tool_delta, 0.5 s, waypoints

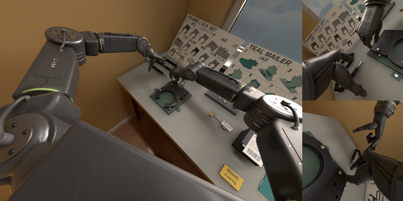R 141 513 482, 10 97 23, -67 -11 73, 9, tips 13 24 105, 13 55 106, 6 36 62, -9 34 55, -18 33 50. L 33 476 548, 0 100 0, -90 0 -44, 81, tips 13 11 103, 20 -89 104, 6 -90 105, -9 -33 55, -18 -33 50. Base. Camera 1368, 0 84 54, 100 0 0

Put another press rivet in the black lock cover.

R490501497500500500501t500500500i499500500m500500500r500500500l500500500 L501500500500500500500t499500500i500500500m500500499r500500500l500500500 B500500500
